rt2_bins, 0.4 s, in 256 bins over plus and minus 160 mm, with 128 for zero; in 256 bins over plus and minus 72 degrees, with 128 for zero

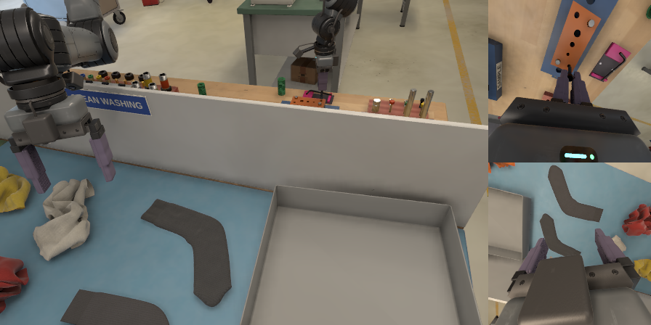R 598 -221 386, 24 0 -97, 0 -100 0, 94. L 18 400 130, -1 1 -100, -97 24 1, 11. Base. Camera 1017 15 727, -75 6 -66, 16 98 -9

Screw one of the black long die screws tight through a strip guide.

0 128 128 128 128 128 128 0 128 128 121 128 128 128 255 128 128 128
